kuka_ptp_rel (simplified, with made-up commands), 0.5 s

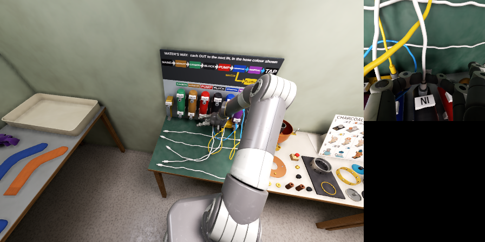R joints 35 53 18 96 -5 18 -99, 688 -181 871, 35 9 -93, 31 93 21, 3, tips 0 -16 157, 30 110 169, 0 10 159, -30 109 169. Torso joints 844. Base. Head -8 48. Camera 17 146 1712, 66 -9 -74, -14 -99 0

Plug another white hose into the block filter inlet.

PTP_REL {A1 -0.92, A2 1.48, A3 -0.39, A4 -4.46, A5 -0.96, A6 3.41, A7 -0.48}
GRIP(0.0)
SET_thumb({thumb_x 0.0, thumb_y -2.2, thumb_z 0.4})
SET_index({index_x 0.0, index_y -6.0, index_z 2.8})
SET_middle({middle_x 0.0, middle_y 3.0, middle_z 1.5})
SET_ring({ring_x 0.0, ring_y -5.5, ring_z 2.9})
SET_base({forward -0.4, left 0.0, turn_left -0.01})
